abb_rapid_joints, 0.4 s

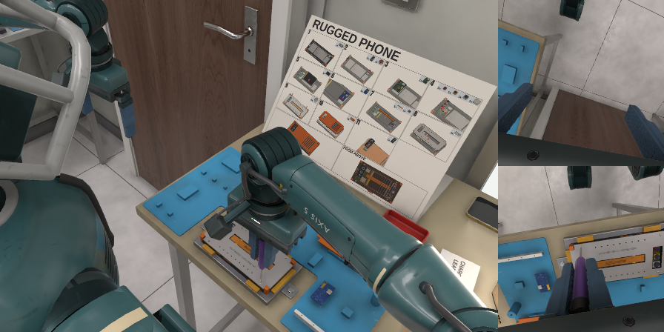R joints 115 50 -98 130 -71 89 -106, 324 -164 946, 1 0 -100, -8 100 0, 14. L joints 133 62 -107 128 118 -97 73, 318 239 1003, 1 2 -100, -15 99 2, 110. Torso joints 291. Base. Camera 15 -400 1495, 55 49 -68, 68 -73 3
T_ROB_R: MoveAbsJ [115.2,50.2,-98.2,130.0,-70.7,88.5,-106.0], vmax, fine, tool0;
T_ROB_R: g_MoveTo 14.4;
T_ROB_L: MoveAbsJ [133.3,62.3,-106.6,128.0,118.0,-96.6,72.9], vmax, fine, tool0;
T_ROB_L: g_MoveTo 110.0;
Set_torso [291.1];
Set_base [0.0,0.0,0.0];

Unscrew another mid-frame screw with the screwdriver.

T_ROB_R: MoveAbsJ [112.4,50.6,-94.7,129.9,-71.1,90.5,-148.0], vmax, fine, tool0;
T_ROB_R: g_MoveTo 0.0;
Set_base [-0.1,-0.2,0.0];
